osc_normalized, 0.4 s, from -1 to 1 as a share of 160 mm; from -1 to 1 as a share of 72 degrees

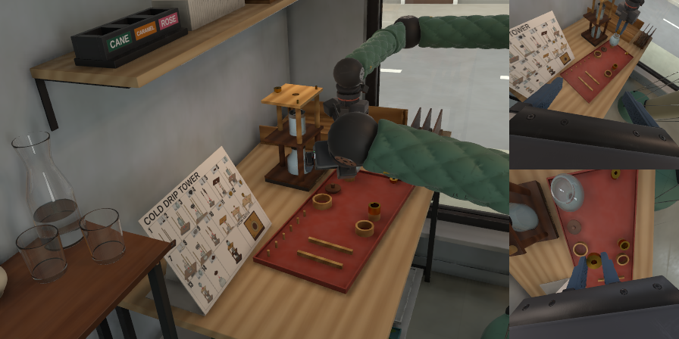R 755 -25 245, -1 0 -100, -96 29 1, 26. L 760 486 431, 17 -75 -64, -97 -22 0, 110. Camera 710 1385 927, 21 -85 -49, -98 -20 -9

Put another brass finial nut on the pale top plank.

[0.365, -0.189, 0.313, 0.000, -0.002, 0.355, 0.72, 0.000, 0.000, 0.000, 0.000, 0.000, 0.000, -1.00]
